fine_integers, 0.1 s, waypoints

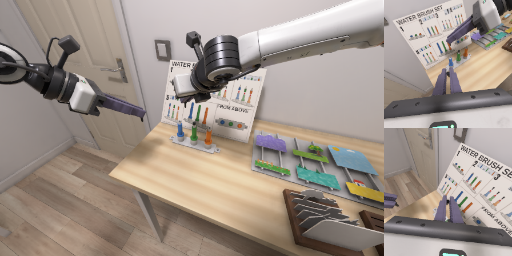R 604 -89 1046, 76 14 -64, 18 -98 0, 10. L 552 64 1043, 36 -67 -65, -88 -47 0, 11. Base. Head -12 38. Camera 154 -18 1270, 77 -16 -62, -21 -98 0
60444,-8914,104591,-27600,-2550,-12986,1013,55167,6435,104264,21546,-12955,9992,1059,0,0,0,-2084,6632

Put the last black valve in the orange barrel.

54554,-15509,101872,-27746,-2478,-12845,21,58455,-1885,102824,20602,-13848,9681,31,-10,2,1,-2020,6631
